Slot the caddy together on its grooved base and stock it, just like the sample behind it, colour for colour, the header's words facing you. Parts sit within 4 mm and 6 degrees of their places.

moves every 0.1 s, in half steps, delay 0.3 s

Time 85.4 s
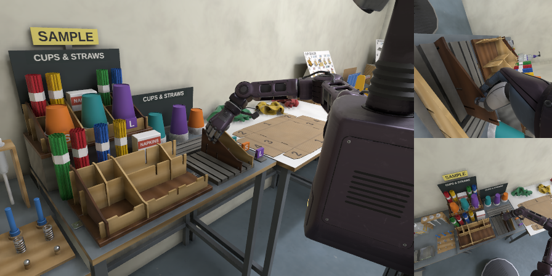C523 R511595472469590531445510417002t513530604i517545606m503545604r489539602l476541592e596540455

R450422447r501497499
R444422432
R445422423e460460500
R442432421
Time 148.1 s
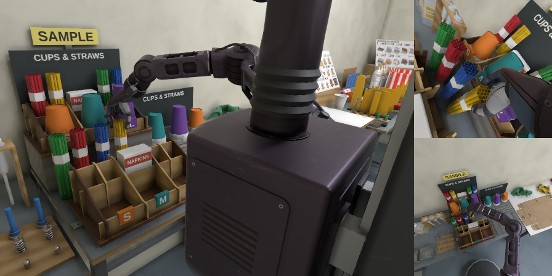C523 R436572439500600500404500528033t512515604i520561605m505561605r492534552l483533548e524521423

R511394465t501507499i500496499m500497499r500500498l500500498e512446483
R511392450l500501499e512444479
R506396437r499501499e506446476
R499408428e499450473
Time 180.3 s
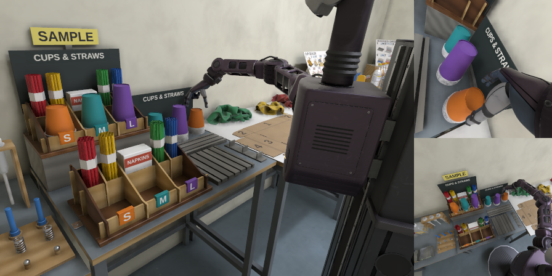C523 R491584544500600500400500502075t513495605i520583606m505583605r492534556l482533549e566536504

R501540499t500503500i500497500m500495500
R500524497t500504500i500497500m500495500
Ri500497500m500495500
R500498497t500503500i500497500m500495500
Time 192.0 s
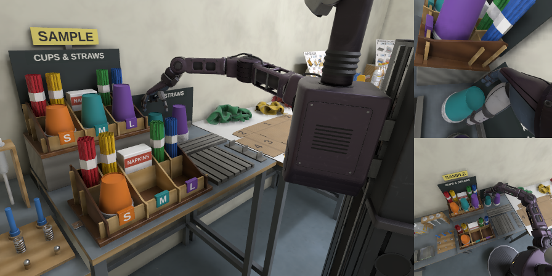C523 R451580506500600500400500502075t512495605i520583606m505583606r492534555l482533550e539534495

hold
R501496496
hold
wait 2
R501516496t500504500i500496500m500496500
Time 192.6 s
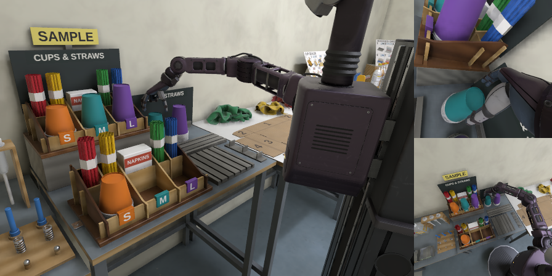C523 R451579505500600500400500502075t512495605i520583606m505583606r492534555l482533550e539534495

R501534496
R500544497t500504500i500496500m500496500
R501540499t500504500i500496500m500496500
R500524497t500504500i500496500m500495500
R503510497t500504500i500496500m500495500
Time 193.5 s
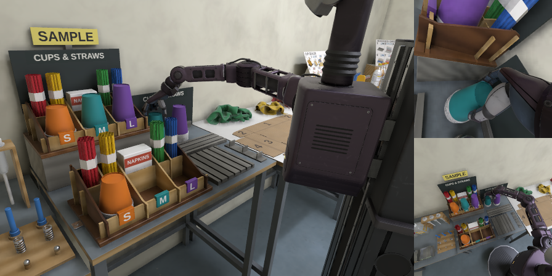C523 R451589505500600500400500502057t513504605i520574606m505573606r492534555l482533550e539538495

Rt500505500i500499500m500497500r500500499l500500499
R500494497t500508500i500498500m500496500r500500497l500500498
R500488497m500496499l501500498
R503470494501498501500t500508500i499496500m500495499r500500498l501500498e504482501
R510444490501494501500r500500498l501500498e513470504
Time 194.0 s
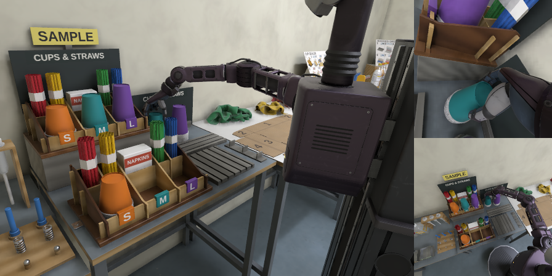C523 R451589505500600500400500502055t513505605i520572606m505572606r492534555l482533549e539538495

R524424476500490500500r500500498l500500498e524464510
R541420459500486500500i500497500r500500498l500500498e544460516
R559428443501484499500
R570444431501482499500
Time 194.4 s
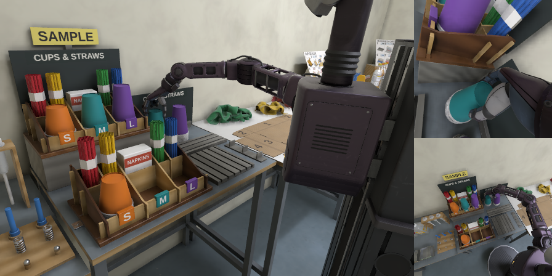C523 R452581504500600500400500499054t512505605i520572606m505572605r492534552l483533547e542533496

R576458423499480499500t501508500r500501499l500501499
R577470419499478499500
R577476416499478499500
R577482413499476499500r500501499l500501499
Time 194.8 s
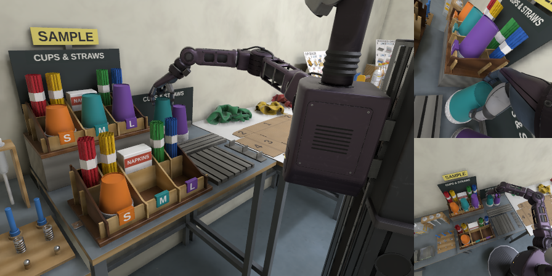C523 R465567490500600501401500486054t512505605i520572606m505572605r492534550l482533545e554528500

R576482412499476499500e548496509
R572482410499476499500
R565478406499476499500
R558472402499476499500
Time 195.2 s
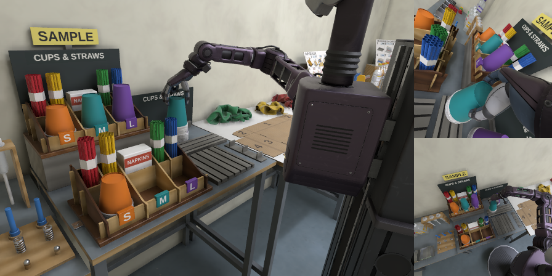C523 R479563476500600501404500472054t513505605i520572606m505572605r492535549l482534544e565527503

R545466397499476499500
R532464393499476499500
R511466391499476499500e449456477
R488472391499478499500e431450467
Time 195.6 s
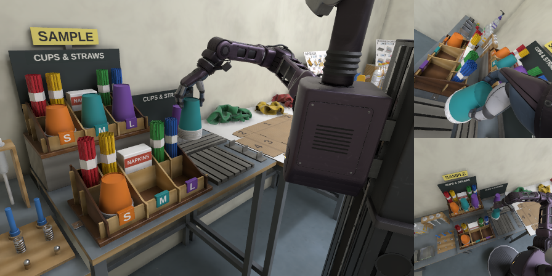C523 R492558454500600501411500455054t513506605i520572606m505572605r492535549l482535544e567524502

R467484392500478500500e416456460
R452502396500480500500e406470452
R442518406500482500500e404484448
R436528412499484499500e406496444
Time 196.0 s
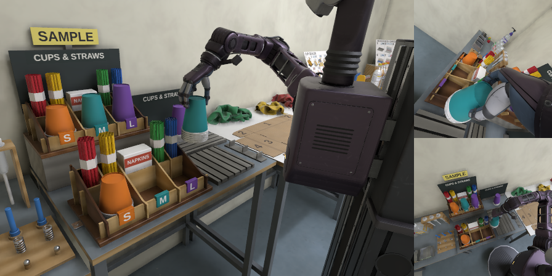C523 R492552435500600501418500443054t513506605i520572606m505572605r492535549l482535544e553515496

R432536416499486501500e409506441
R427544420499490501500e414514438
R433544431e426518441
R444540446e443518450
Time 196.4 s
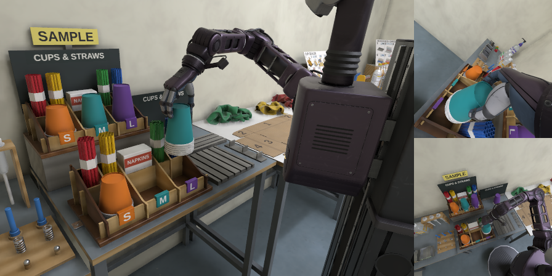C523 R480556417501600501426501433054t513506605i520572606m505572605r492535549l482535544e534513484

R462528464
R482514481
Rt499507500
hold
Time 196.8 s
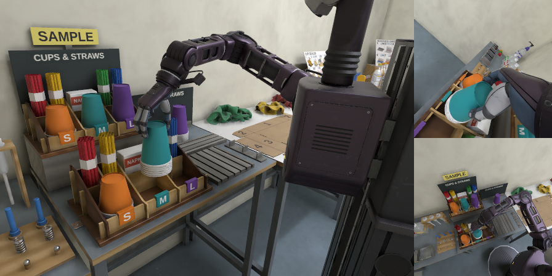C523 R467565403501600500428501430054t513506605i520572606m505572605r492535549l482535544e521516474

hold
hold
R501500499
hold
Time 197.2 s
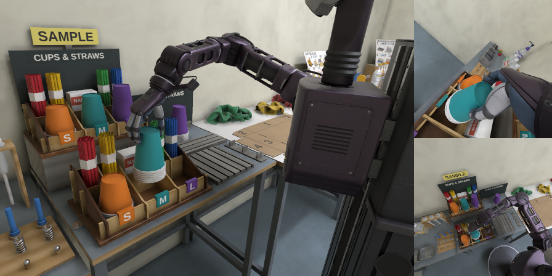C523 R466565403500600500428500430054t512505605i520572606m505572605r492535549l482535544e521517473

hold
R501500499
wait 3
R500520500500500497500t501508500
R499540501499500496500
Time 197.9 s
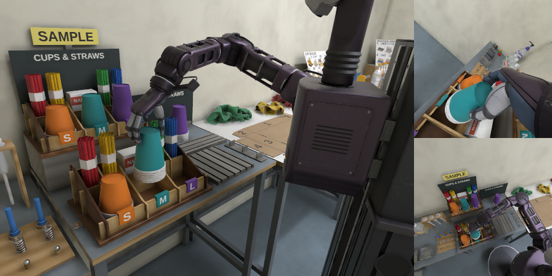C523 R466566403500600500428500430054t512505605i520572606m505572605r492535549l482535544e521517474

R499556501
R500560500
R503560497e492526500
R503556497e492520497
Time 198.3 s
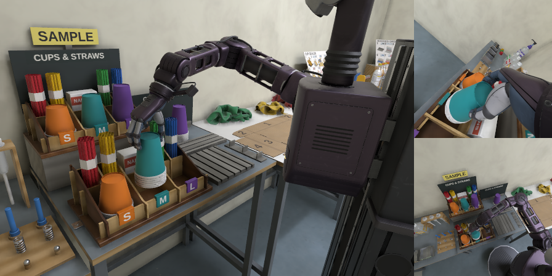C523 R466574404502600499428501430054t512506605i520572606m505572605r492535549l482535544e519521474

R503544494
R503530494
R503514494
hold
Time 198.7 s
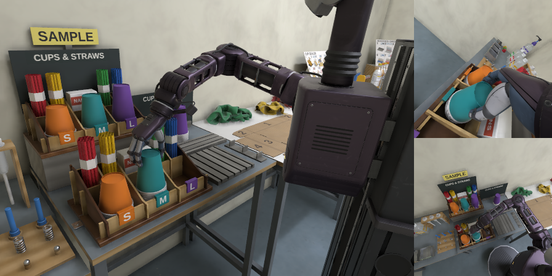C523 R466584403502600499428501430054t512506605i520572606m505572605r492535549l482535544e518526474

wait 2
R501502499t500504500i500499500m500498500
Rt501500500i500500501m500499500
Rt500498500i500502500m500502500
R500502497t500496500i500504500m500504500
Rt500490500i500510499m500511500r500500502l500500501
Rt500492500m500510500r500499504l500499503
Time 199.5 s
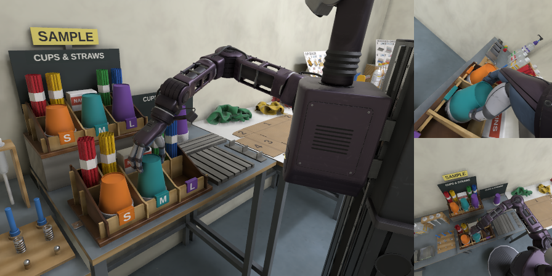C523 R466586403502600499428501430055t513504605i520572606m505572605r492535549l482535544e518527474

Rt500496500m500506500r500500503
Rr500500503l501499504
hold
Rl500499502
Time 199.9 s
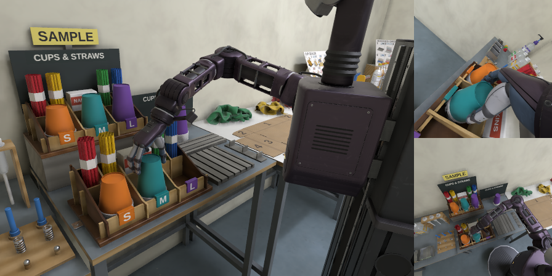C523 R466586403502600500428501430075t512495605i520582605m505583605r492535552l482534546e517527474

R503496497r500500502
Rl500500501
R501484499
R500462497r500499501
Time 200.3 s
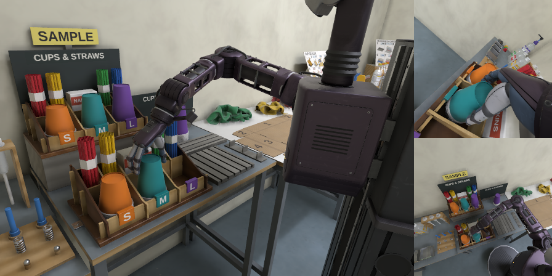C523 R466586403502600500428501430075t512496605i520582605m505583605r492535554l482533549e517527474

R504442510500504500500
R511432534500508500500
R518432561500512500500
R522434582500516500500e565468552
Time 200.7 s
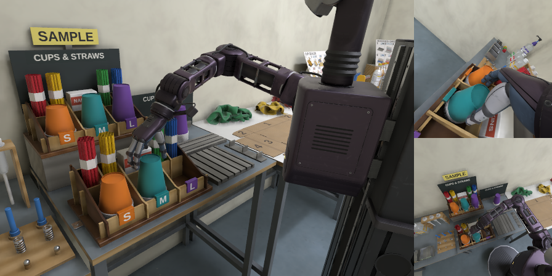C523 R467578405502600499427501432075t512496605i520582605m505583605r492534556l482533550e519523475

R523442595501520501500
R522448602501524501500
R517458606501524499500
R513466610501526499500
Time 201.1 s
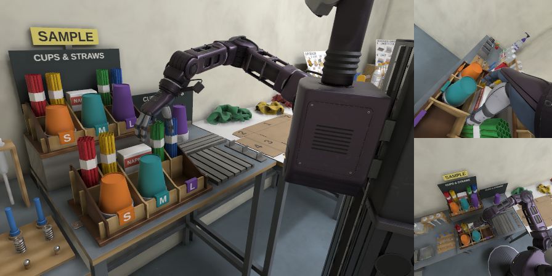C523 R470566420501600499420501439075t512496605i520583605m505583605r492534556l482533550e532518485

R507476613501526499500e568506537
R503484615501526501500e562508532
R500494615501526501500e555514527
R497502615501528501500
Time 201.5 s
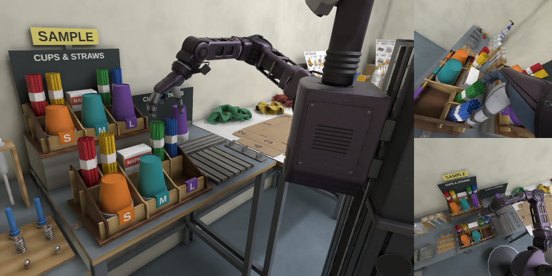C523 R473559443501600499411501455075t512496605i520583605m505583605r492534556l482533550e546518494

R496512616503528500500
R496518613503526500500
R499522613503526500500
R500526612501526501500e525520512
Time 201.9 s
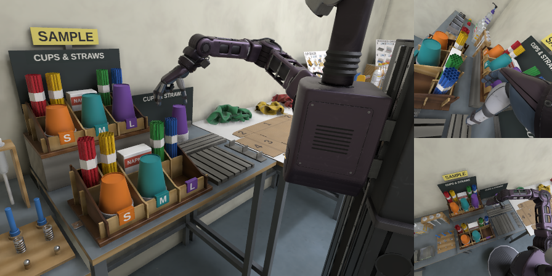C523 R473560470500600499403500475075t512496605i520583605m505583605r492534556l482533550e556522499

R500530612501524501500e524520510
R500532612501522501500e515518507
R502532610503518500500
R502534610503516500500
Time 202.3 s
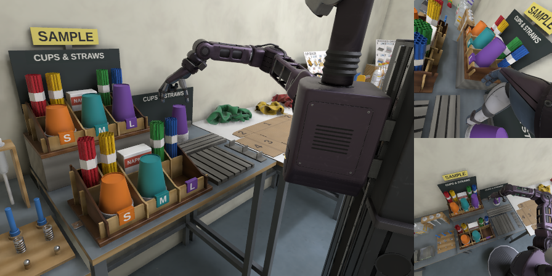C523 R473565490500600499400500490075t512496605i520583605m505583605r492534556l482533550e562527502

R500532600500510500500
R502528585
R502518557
R501508524
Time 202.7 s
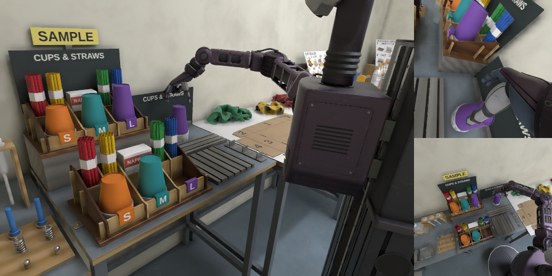C523 R474573515500600499400500501075t512496605i520583605m505583605r492534556l482533550e562531503

hold
hold
hold
R500516497501502501500t500504500i500494500m500495500
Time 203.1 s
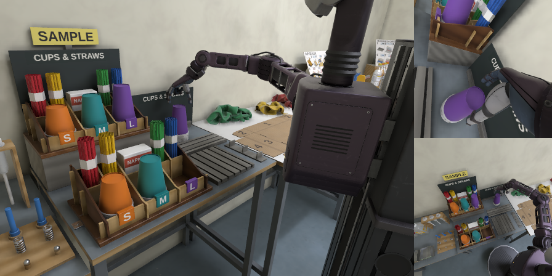C523 R474575521500600499400500501075t512496605i520583605m505583605r492534556l482533550e560533503

R499534499
R500544497i500494500m500495500
R500540497t500503500i500494500m500495500
R500524497t500503500i500494500m500495500
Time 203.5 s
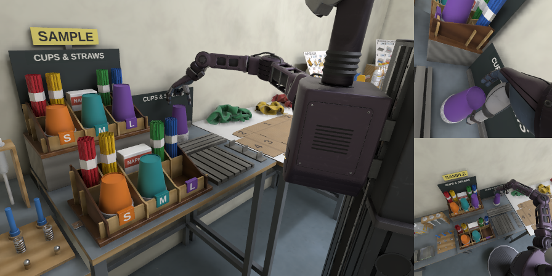C523 R473578521500600500400500502067t513499605i520578605m505580605r492534556l482533550e560534503

Rt500503500i500494500m500495500e497498500
Rt500503500i500494500m500495500
Rt500503500i500495500m500495500
Rt500498500i499500500m500495500
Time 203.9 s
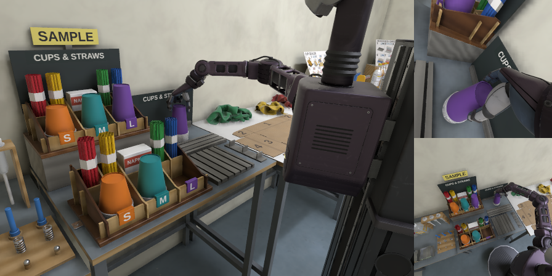C523 R473584521500600500400500502057t513502605i520570605m505573605r492534556l482533550e560536503

Rm500495500
Rt500502500i500498500m500499500
Rt500509500i500496500m500499499r500500498l500500499
Rt500510500i500496500l500500498
Ri500496500m500497499r500500497
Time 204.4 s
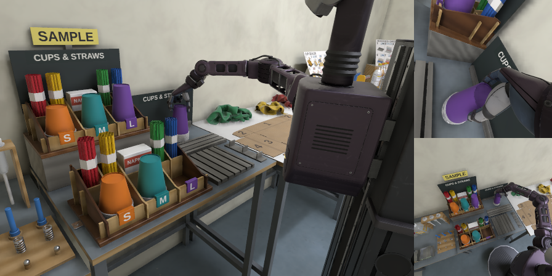C523 R473583521500600500400500502056t512500605i519569605m505568605r492534556l482533550e560536503

Ri500495500m500496500l501500498
Rr500500498l501500498
Rr500500498
Rt501507500r500500498l500500498
hold
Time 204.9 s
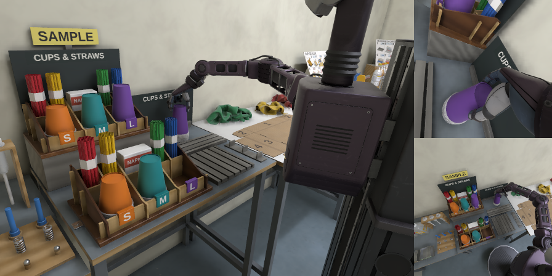C523 R473584521500600500400500502053t512503605i520568605m505569605r492534553l482533547e560536503

R500492497r499501498
R501482496
R506460489
R514440478r500501499l500501499
